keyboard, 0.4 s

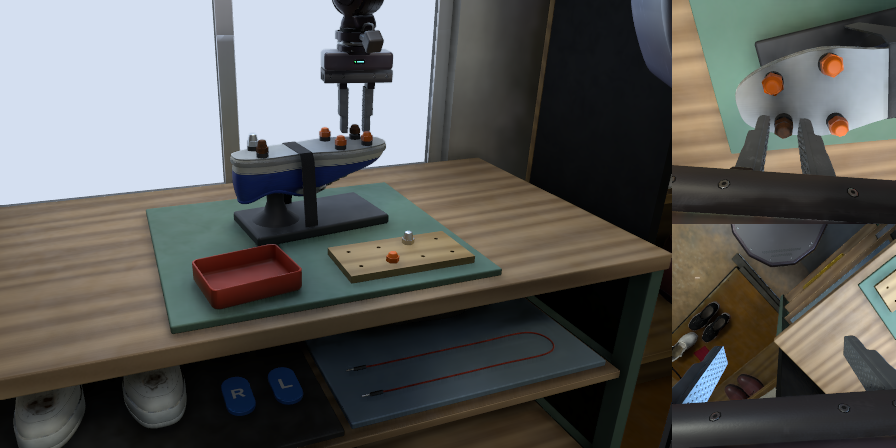R 445 27 717, 0 100 0, -96 0 28, 110. L 34 239 998, 0 100 0, -99 0 -16, 26. Base. Camera 406, 0 39 92, 100 -1 0

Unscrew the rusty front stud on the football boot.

L> r3 w1 e37
